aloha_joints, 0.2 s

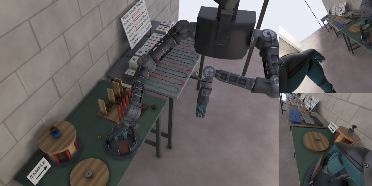R joints 57 38 -61 51 33 -62 82, 710 -461 140, 11 11 -99, 53 -85 -3, 2, tips 15 33 125, 16 56 126, 6 44 68, -10 42 61. L joints 75 18 -85 114 40 -97 90, 458 -46 300, 0 0 -100, -100 0 0, 96, tips 15 12 123, 21 -106 124, 4 -106 125, -13 -107 122. Torso joints 472. Base. Camera 1478 0 1434, -65 -27 -71, -32 94 -6
[1.307, 0.319, -1.479, 1.982, 0.693, -1.698, 1.563, 1.00, 0.015, 0.012, 0.123, 0.021, -0.106, 0.124, 0.004, -0.106, 0.125, -0.013, -0.107, 0.122, 0.996, 0.663, -1.065, 0.896, 0.568, -1.075, 1.424, 0.02, 0.015, 0.033, 0.125, 0.016, 0.056, 0.126, 0.006, 0.044, 0.068, -0.010, 0.042, 0.061, 0.472, 0.000, 0.000, 0.000]

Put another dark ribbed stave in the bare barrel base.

[1.307, 0.318, -1.479, 1.981, 0.693, -1.697, 1.562, 1.00, 0.015, 0.012, 0.123, 0.021, -0.106, 0.124, 0.004, -0.106, 0.125, -0.013, -0.107, 0.122, 0.975, 0.663, -1.066, 0.898, 0.555, -1.056, 1.443, 0.00, 0.015, 0.038, 0.123, 0.017, 0.050, 0.125, 0.006, 0.044, 0.067, -0.010, 0.042, 0.061, 0.472, 0.000, 0.000, 0.000]
